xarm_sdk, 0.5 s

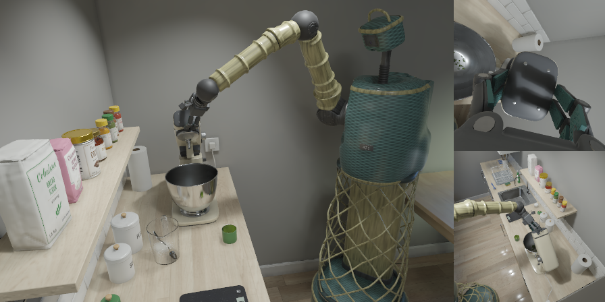R 698 -628 465, -23 -73 -64, -48 -48 73, 86. Camera 1692 382 865, -72 -58 -37, -61 79 -5
arm.set_servo_cartesian([698.3, -628.4, 464.9, 131.0, -13.8, -29.2])
arm.set_gripper_position(655)

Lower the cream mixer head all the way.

arm.set_servo_cartesian([750.0, -576.5, 391.2, 110.7, -7.7, -25.6])
arm.set_gripper_position(580)
